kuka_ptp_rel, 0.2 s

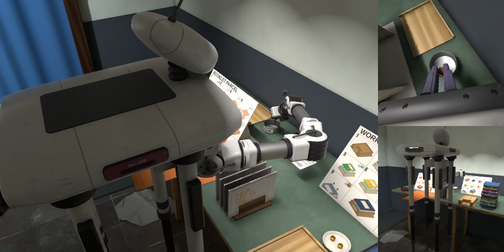R joints 22 88 -98 85 -81 40 -15, 816 347 907, 19 65 -74, 96 -28 0, 11. Torso joints 666. Base. Camera -105 -688 1808, 32 75 -57, 90 -43 -6

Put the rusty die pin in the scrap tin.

PTP_REL {A1 -3.95, A2 -0.69, A3 0.28, A4 -4.34, A5 0.25, A6 0.13, A7 -0.49}
GRIP(0.2)
